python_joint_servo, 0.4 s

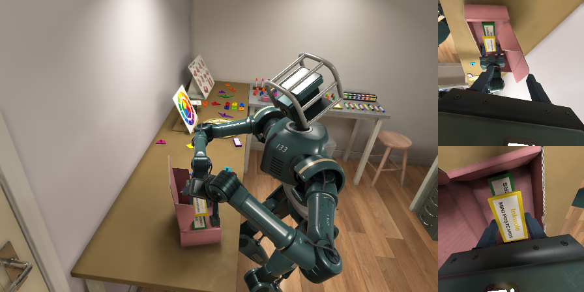R joints 78 14 -81 96 -101 97 -6, 417 7 84, 0 0 -100, -100 7 0, 57. L joints 84 63 -56 103 -63 79 -58, 463 199 317, 21 -69 -70, 93 -8 35, 70. Torso joints 306. Base. Camera 581 869 916, -22 -82 -52, -97 23 5
right.servo_j([1.355, 0.243, -1.413, 1.678, -1.769, 1.693, -0.098])
right.gripper.move(0.057)
left.servo_j([1.463, 1.094, -0.970, 1.798, -1.097, 1.377, -1.019])
left.gripper.move(0.070)
torso.move(0.306)
base.move(0.000, 0.000, 0.000)

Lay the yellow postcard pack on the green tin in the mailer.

right.servo_j([1.299, 0.244, -1.464, 1.637, -1.833, 1.624, -0.133])
right.gripper.move(0.054)
